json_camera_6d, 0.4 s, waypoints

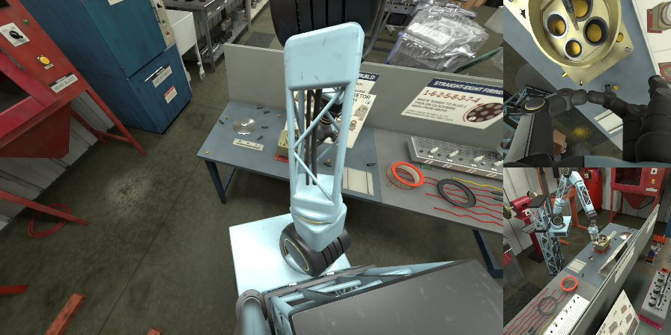R 313 -103 841, 4 52 85, 83 -49 26, 0, tips 0 -10 157, 30 110 168, 0 9 160, -30 111 168. Base. Camera 1614, 0 -55 -83
{"arm": {"position": [0.313, -0.103, 0.841], "rotation": [-0.557, -0.694, 0.456, 0.829, -0.495, 0.261], "gripper": 0.000, "thumb": [0.000, -0.010, 0.157], "index": [0.030, 0.110, 0.168], "middle": [0.000, 0.009, 0.160], "ring": [-0.030, 0.111, 0.168]}, "base": [0.000, 0.000, 0.000]}

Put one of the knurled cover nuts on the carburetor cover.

{"arm": {"position": [0.374, -0.102, 0.855], "rotation": [-0.348, -0.783, 0.515, 0.936, -0.319, 0.147], "gripper": 0.018, "thumb": [0.000, -0.025, 0.158], "index": [0.030, 0.122, 0.159], "middle": [0.000, 0.022, 0.160], "ring": [-0.030, 0.122, 0.159]}, "base": [0.000, 0.000, 0.000]}
